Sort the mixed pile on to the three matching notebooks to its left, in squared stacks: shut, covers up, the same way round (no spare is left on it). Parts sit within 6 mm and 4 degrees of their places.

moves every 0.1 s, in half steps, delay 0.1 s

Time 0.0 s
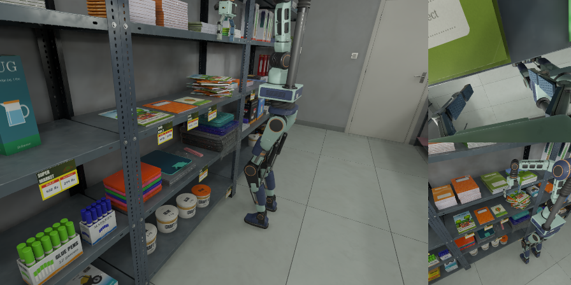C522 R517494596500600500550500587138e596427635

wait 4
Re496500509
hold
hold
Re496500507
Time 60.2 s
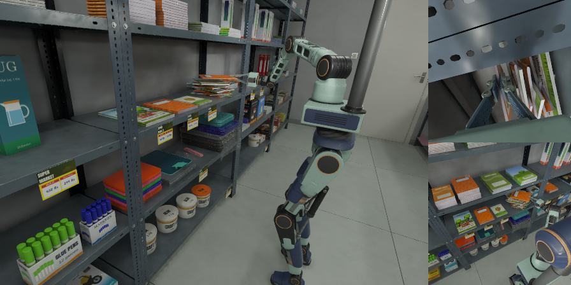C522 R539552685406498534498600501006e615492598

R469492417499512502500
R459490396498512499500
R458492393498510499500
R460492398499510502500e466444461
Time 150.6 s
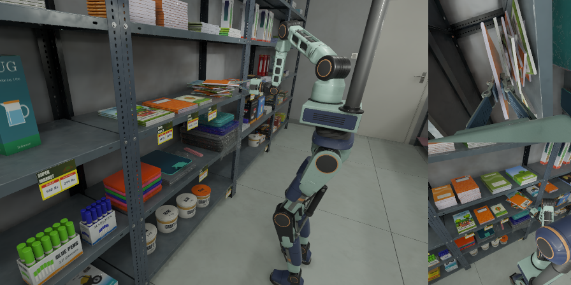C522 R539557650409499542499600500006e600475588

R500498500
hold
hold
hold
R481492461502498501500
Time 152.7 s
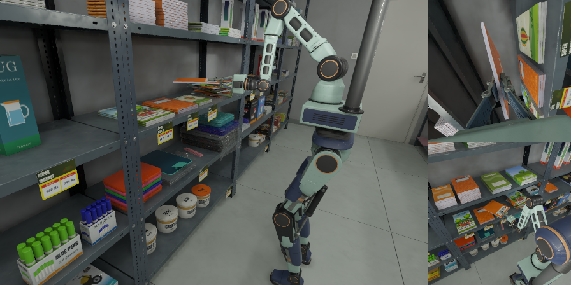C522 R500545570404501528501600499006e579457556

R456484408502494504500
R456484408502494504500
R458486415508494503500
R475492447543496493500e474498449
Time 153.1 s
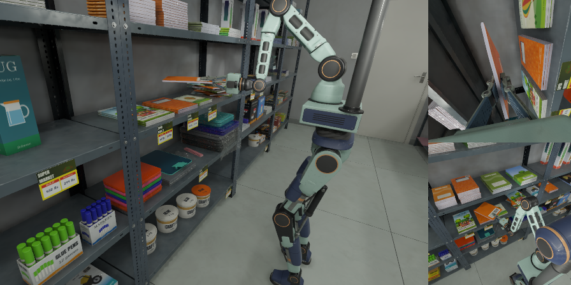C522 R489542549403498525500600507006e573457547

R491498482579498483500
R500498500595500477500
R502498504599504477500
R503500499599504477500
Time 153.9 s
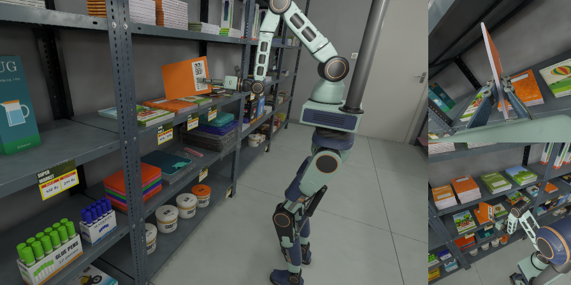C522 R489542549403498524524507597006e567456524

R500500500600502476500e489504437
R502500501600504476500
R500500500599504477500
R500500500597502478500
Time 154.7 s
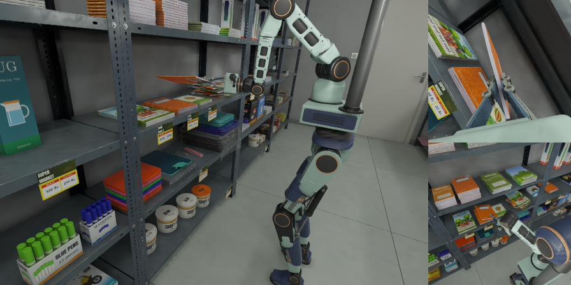C522 R489542549403499524502400503006e563462498

R500500500518502498500
hold
hold
R501536498
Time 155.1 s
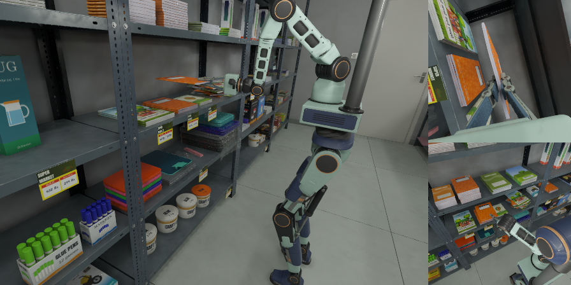C522 R489542549403498524502400500006e563463496

R499574497
R498590496502498501500
R498588496
R501584498500498500500
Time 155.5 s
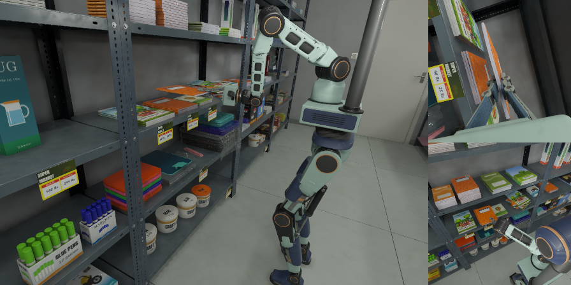C522 R489560548403498523502400499006e552481496

R499582497
R499568497
R500548500498500499517
R500524500
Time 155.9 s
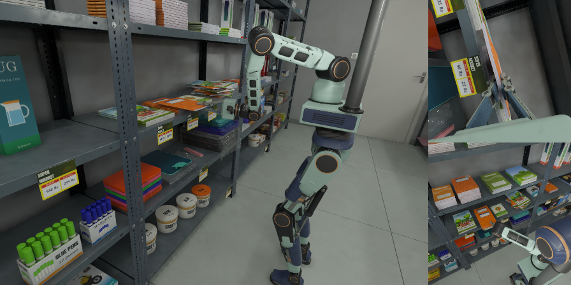C522 R488575548403498523502400500008e547495498

hold
hold
R507500497
R536500493
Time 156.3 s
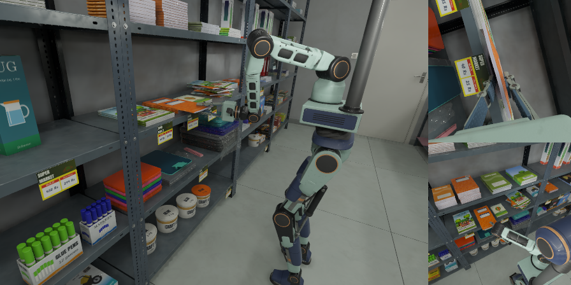C522 R489575547403498523502400500024e547496498

R568500485499500497500
R581500479
R575500481493500500500
R545500489457500510500
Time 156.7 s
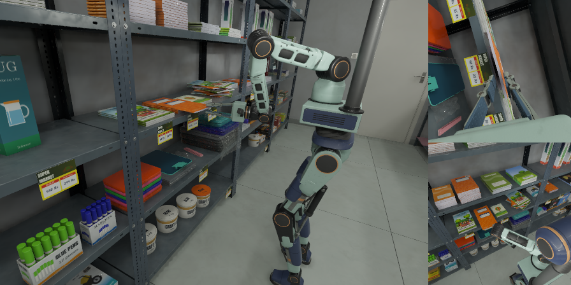C522 R505575544403500523500400502024e547497496

R517500497419500521500
R501500503401500526500
R497498501396498527500
R498498499397498525500
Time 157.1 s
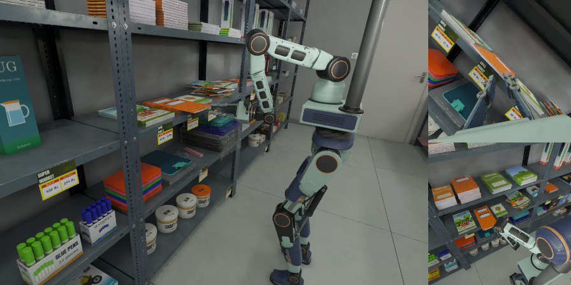C522 R507576543403500523515425565024e546494513

R497498501397498525500
R499498502400498524500
R499498502400498524500
R500498500397498525500
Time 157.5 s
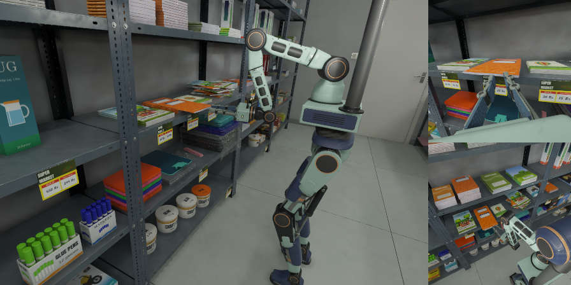C522 R507575543403500523523497597024e548492534

R498498499398498523500
R498500499398498523500
R499500502400498524500
R501500503400496524500
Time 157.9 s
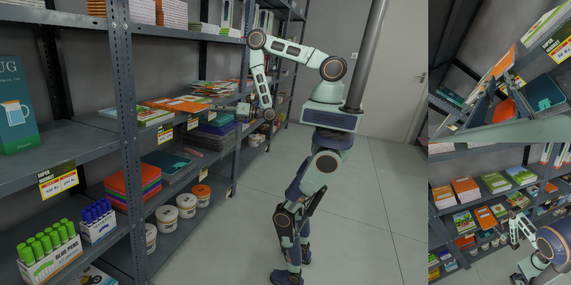C522 R507575543403500523515577562024e554493553

R500498500403498522500
R493494493431508509500
R485490483459516497500
R482486481473520489500
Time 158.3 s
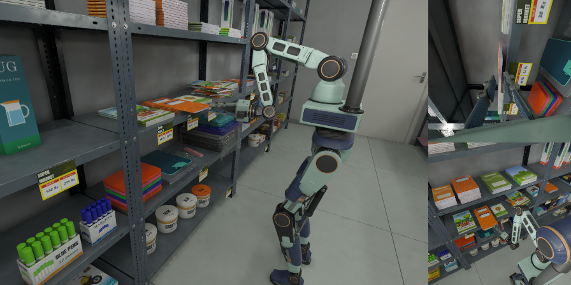C522 R505574542404506529513597522024e561494565

R483486482474520488500
R483486482473520489500
R483486482474522492500
R483486482474522495500
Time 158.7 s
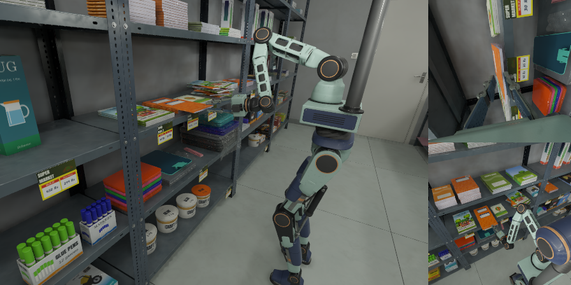C522 R501571538412520542522598500024e563490565

R485488483474522495500
R491492489485514497500
hold
R500500500500498500500
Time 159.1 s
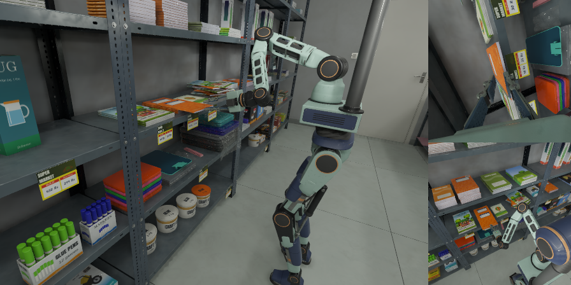C522 R499570535417527549524596486024e563490565

hold
hold
R495502497500500500500
R489502495
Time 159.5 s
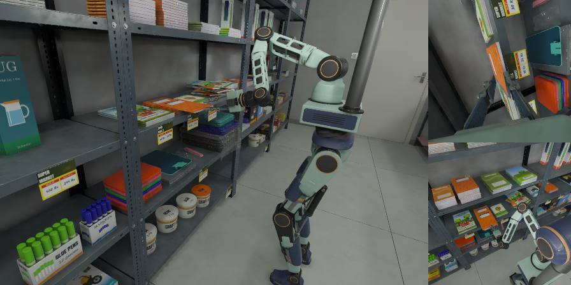C522 R499570535417528548524596486024e563489565

R477500506
R465500520
R461500527
R459500526
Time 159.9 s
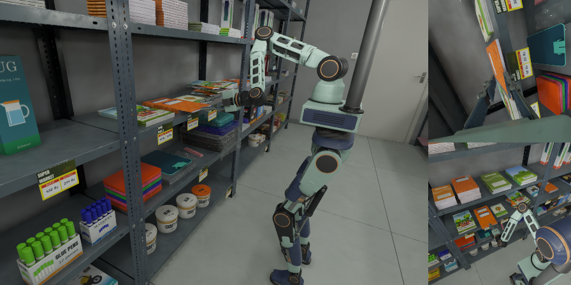C522 R492570538417528548524596486024e564489566

R462498525
R462498525
R461498527
R461500527
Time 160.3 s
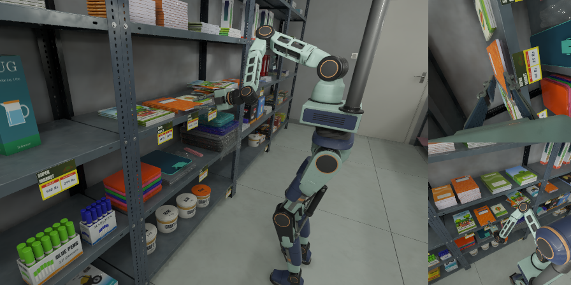C522 R482570545417528549524596486024e565487567

R462500525
R464500522
R477500513
hold
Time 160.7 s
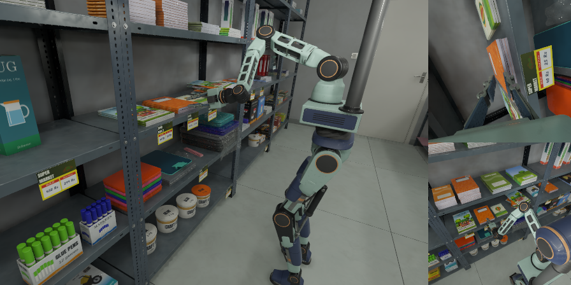C522 R476570548417528549524596486024e566487568

hold
hold
R533486508504500505500
R564474523508502510476
R567476554509502516500e531496533
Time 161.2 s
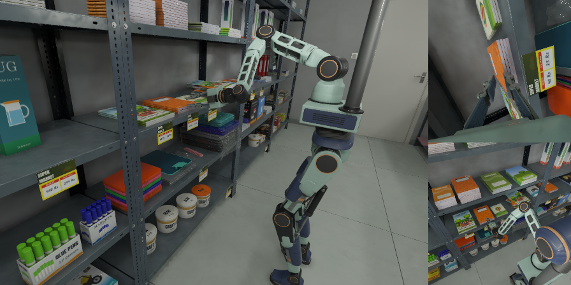C522 R481568549416525549522597488024e568485569

R554486582511504519500e534508542
R549492595513504521500
R549490595514504522500
R550488594513504521500
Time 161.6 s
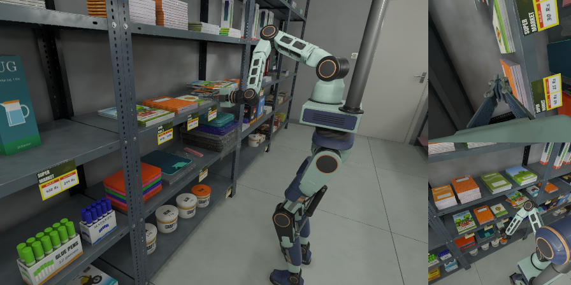C522 R493565567415509552507600496000e576487578

R550488594511504519500
R550484594511504517500
R550482594509504511500
R549480593506504506500
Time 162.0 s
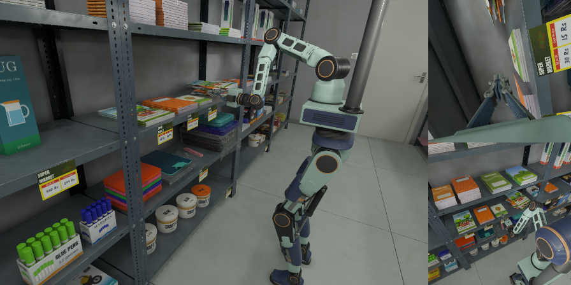C522 R504561588416493554494600504000e585487586

R547478592502504504500
R549474593
R548472590499504497500
R548468590497504493500
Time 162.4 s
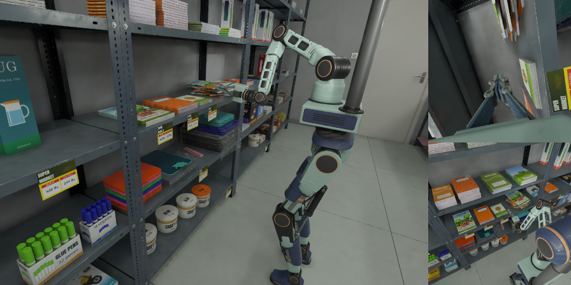C522 R515556608417490555492600505000e598478589

R548468587494504491500
R548466587492504490500
R546464586492504487500
R548464587490504486500
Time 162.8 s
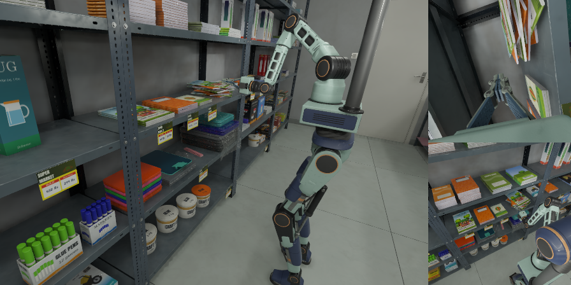C522 R525549628418498558498600501000e612464585

R549464585490504486500
R549462588490504486500
R544464582490504486500
R529478550494502491500
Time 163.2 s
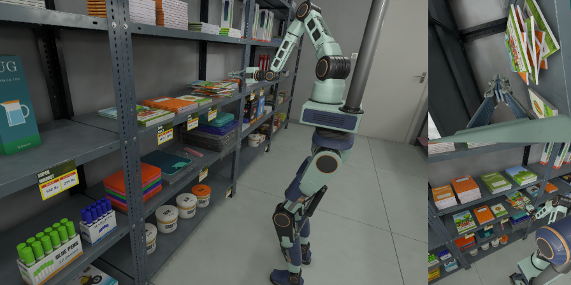C522 R536540649421513559510599492000e622453578

hold
hold
hold
hold
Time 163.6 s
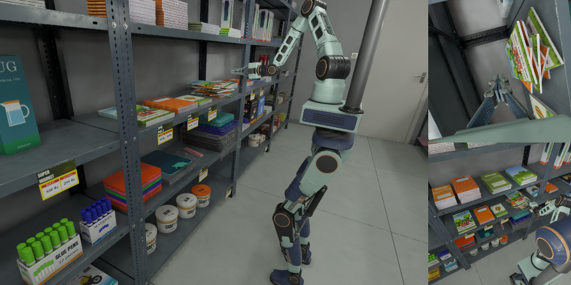C522 R538539651421514559511599491000e623452577

hold
R466516523494508494500
R432532548489516488500
R417540555488520485500
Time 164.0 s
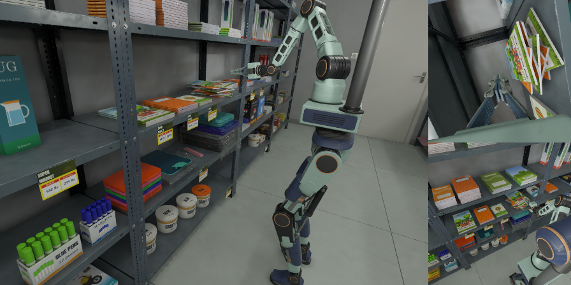C522 R533541654424518562514598488000e617454578

R420540555487520484500e419526499
R424538553486520486500
R423536554484520487500
R424540553484520487500
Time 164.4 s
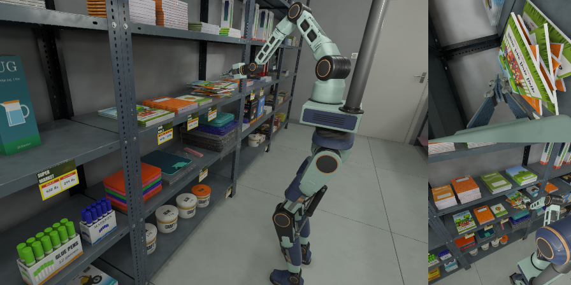C522 R515550667436532570522595477000e600461579

R427542548486520488500
R447544529490514493500
R473544511495506497500
R508530491
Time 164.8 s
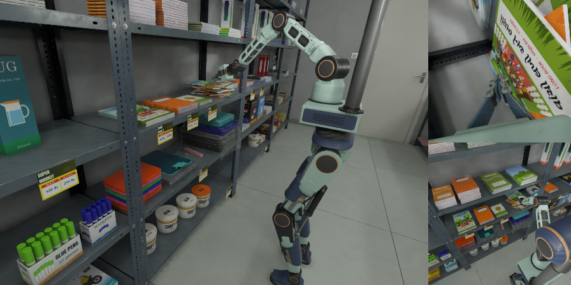C522 R502559675446542573525591466000e586471577

R529512471
R540512462
R542512463
R540512462
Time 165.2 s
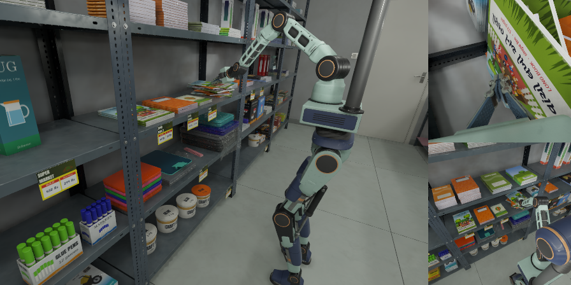C522 R508560670446541574524591467000e589466576

R536512464
R523512477
R511512491
hold
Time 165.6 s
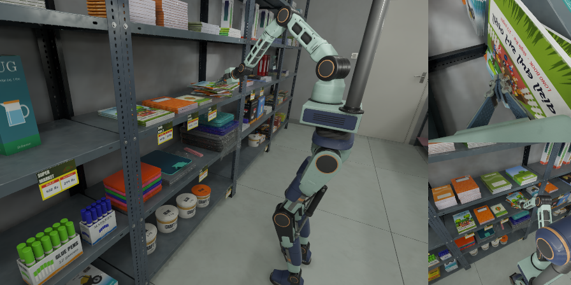C522 R514560664446541574524591467000e592463575

hold
R504484498
R508462496498498499524
R529462486505488503500
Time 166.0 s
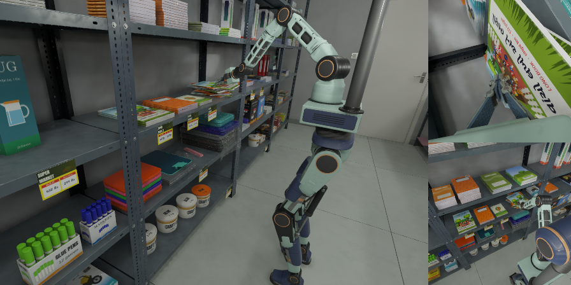C522 R514558664446542573525591466000e594459573

R554488473512476508500
R564498468514470512500e584496539
R562500465513466513500e581502537
R558498460513466513500e579510536
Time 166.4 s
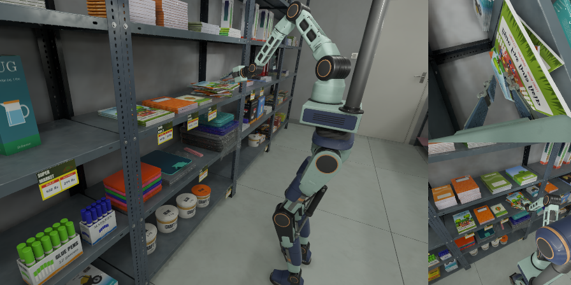C522 R525554658432533566524594478024e610457580

R562500462510468514500e578518535
R563500463509466516500e574522533
R563502463511466517500
R560510463509468518500
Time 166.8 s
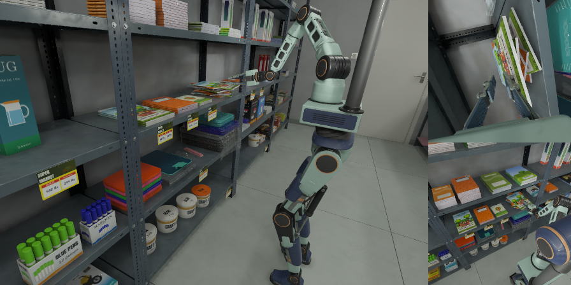C522 R539554650415520549518598490024e626461586

R551520467508472520500
R533546479507482522500
R509562494507490522500
R484544506506496513500
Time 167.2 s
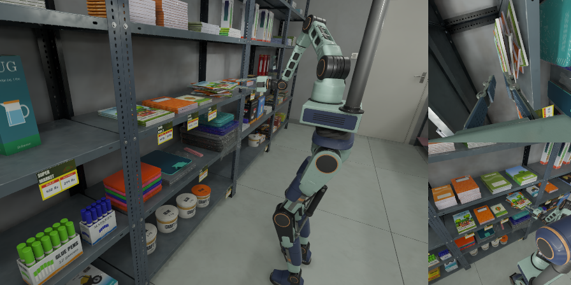C522 R548561644407505535504600498024e634477597

R469516511
R463498512
R463500512
R464502514
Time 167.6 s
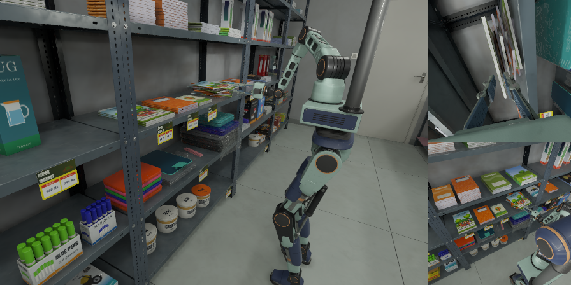C522 R541564646406500534500600500024e630482599

R465500513
R479498506
R493498503
hold
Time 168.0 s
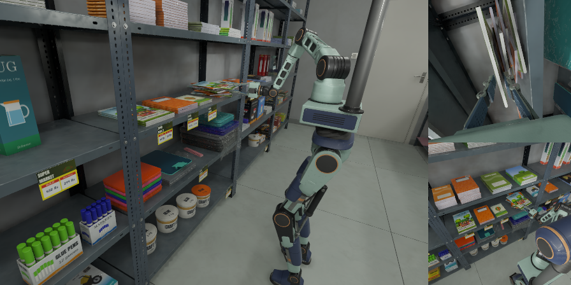C522 R535564648406500534500600500024e627483599

R502500501499500502476
R500502500
hold
hold
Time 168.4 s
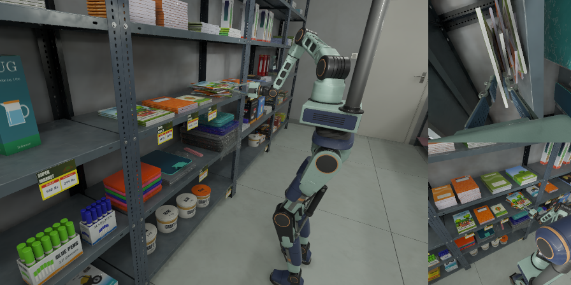C522 R536565648406500534500600499007e628484599

hold
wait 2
R500498500
R500492500
R501474498502500501500
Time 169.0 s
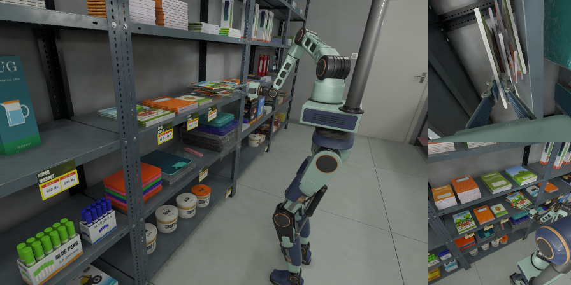C522 R535564648406500534500600499007e628483599

R501460498502500504500
R500468500
R500486500
hold
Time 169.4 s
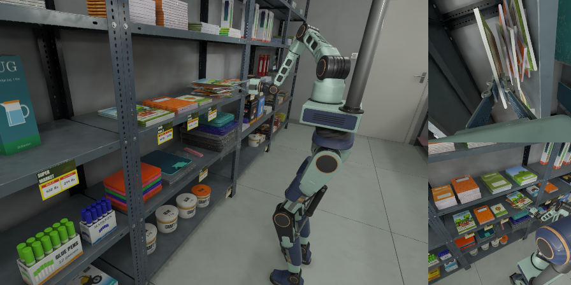C522 R536559648406500534499600499007e628479597

R500498500
R496498492503500502500
R476494460502502501500
R457490423500502500500
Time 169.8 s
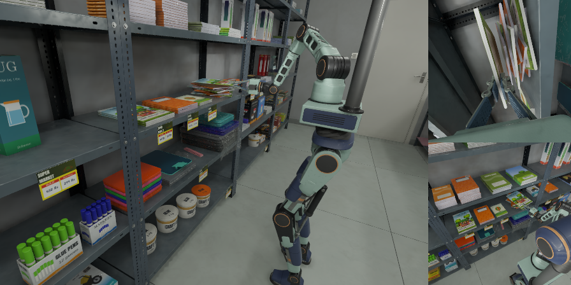C522 R532558643407500536500600499007e627478596

R448486405501500498500
R448486405501498498500
R448486408499498497500
R450488406499498497500
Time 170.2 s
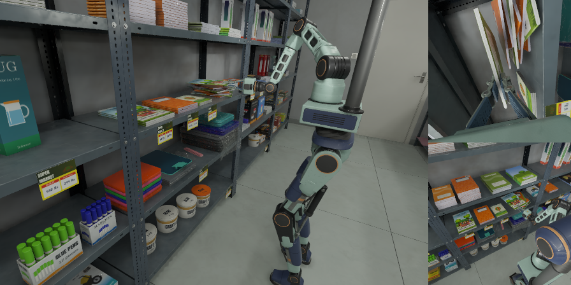C522 R523556625407504537503600498007e620471592

R450488406501500498500
R448488405500500500500
R448488405498498499500
R448490408e443484474
